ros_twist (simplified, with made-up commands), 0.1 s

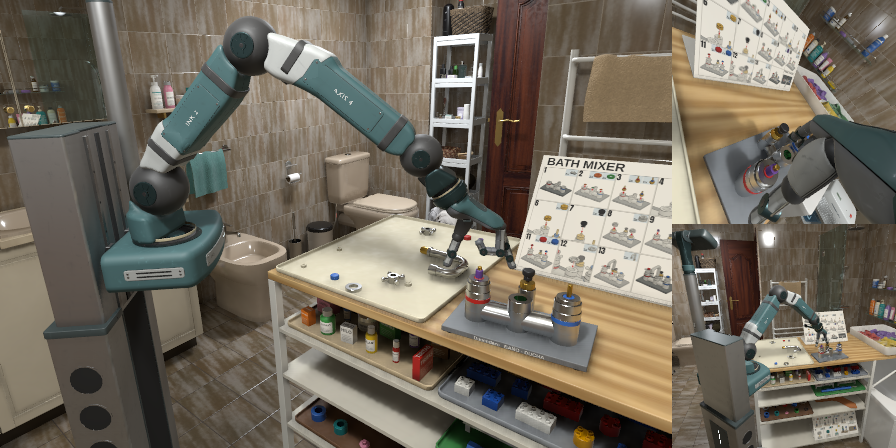R 678 -153 1010, 0 0 -100, 96 -26 0, 71, tips 15 -12 123, 16 106 124, 6 44 76. Base. Camera 358 -923 1359, 6 95 -31, 100 -8 -4

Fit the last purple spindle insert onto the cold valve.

twist: {linear: {x: 0.005, y: 0.020, z: 0.024}, angular: {x: 0.00, y: 0.00, z: 0.00}}
gripper: {position: 0.069}
thumb: {thumb_x: -0.005, thumb_y: 0.054, thumb_z: 0.003}
index: {index_x: -0.010, index_y: -0.059, index_z: 0.007}
middle: {middle_x: 0.000, middle_y: 0.000, middle_z: 0.000}
cmd_vel: {linear: {x: 0.000, y: 0.000}, angular: {z: 0.00}}
